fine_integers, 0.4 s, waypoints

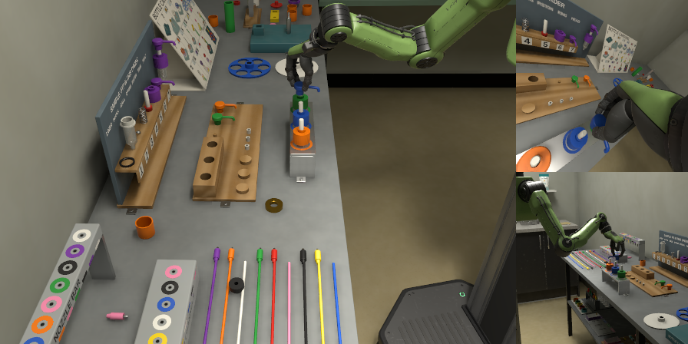R 447 -397 201, 0 -1 -100, 40 -92 1, 23, tips 16 26 124, 25 64 126, 6 65 125, -10 43 56. Base. Camera 765 765 857, -13 -77 -62, -98 19 -3
44668,-39709,20051,30670,6457,43,2330,1578,2587,12439,2454,6369,12579,637,6466,12548,-990,4291,5578,0,0,0

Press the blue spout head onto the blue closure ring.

44262,-38345,20284,30574,7195,-60,836,1720,4044,12102,2310,5564,12359,601,5817,12292,-987,4253,5599,-3,0,-3
